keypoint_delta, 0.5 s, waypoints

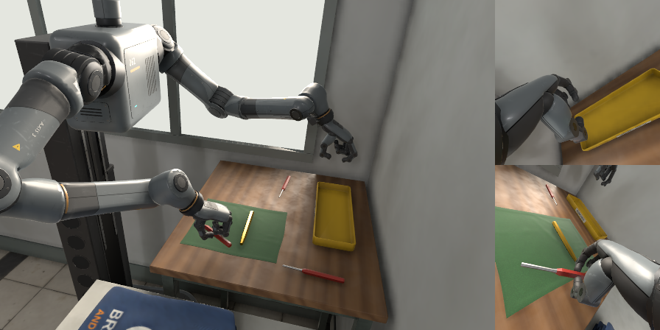R -57 598 703, 5 100 0, 93 -5 35, 1, tips 16 32 107, 25 55 109, 6 45 63, -13 42 57. L 312 476 957, 0 100 1, -99 0 17, 19, tips 17 -22 108, 26 -71 109, 6 -44 75, -13 -40 67. Base. Camera 651, 2 47 88, 100 -5 0

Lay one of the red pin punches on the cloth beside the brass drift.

R524498557514500508506499485t502510496i499490494m500500500r500499500 L500500500496501501505501499t500500500i500500500m500500500r500500500 B500500500
